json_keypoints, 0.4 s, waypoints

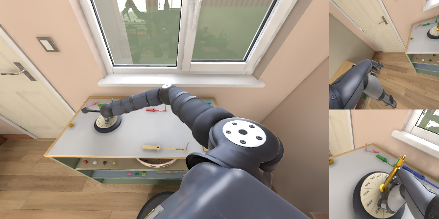R 697 -112 36, 19 28 -94, 85 -53 2, 11, tips 17 28 107, 18 63 108, 6 45 63, -10 43 56, -22 42 51. L 414 401 372, 0 0 -100, -100 0 0, 96, tips 15 12 123, 21 -106 124, 4 -106 125, -13 -107 122, -28 -104 102. Base. Head -45 46. Camera 107 -57 604, 49 -49 -72, -71 -71 0
{"right": {"points": [673.9, -145.7, 149.2, 684.0, -103.9, 36.1, 710.3, -120.2, 36.6], "thumb": [17.3, 28.2, 107.1], "index": [17.8, 63.5, 108.4], "middle": [6.2, 44.7, 62.8], "ring": [-10.3, 42.7, 56.1], "little": [-22.1, 42.1, 50.7]}, "left": {"points": [414.5, 400.8, 492.0, 356.5, 400.7, 372.0, 472.5, 400.7, 371.9], "thumb": [15.0, 12.0, 123.1], "index": [21.1, -105.6, 124.2], "middle": [4.0, -106.2, 125.3], "ring": [-12.5, -106.9, 121.5], "little": [-28.2, -104.4, 102.2]}, "base": [0.0, 0.0, 0.000], "head": [-0.785, 0.801]}

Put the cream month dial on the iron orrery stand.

{"right": {"points": [673.0, -146.4, 140.1, 683.0, -103.9, 27.2, 710.5, -121.0, 27.8], "thumb": [17.3, 26.2, 107.1], "index": [17.6, 65.1, 108.4], "middle": [6.2, 43.7, 64.1], "ring": [-10.5, 42.6, 56.0], "little": [-21.2, 40.5, 51.8]}, "left": {"points": [414.5, 400.9, 491.9, 356.4, 400.8, 371.9, 472.4, 400.8, 371.9]}, "base": [0.0, 0.0, 0.001]}
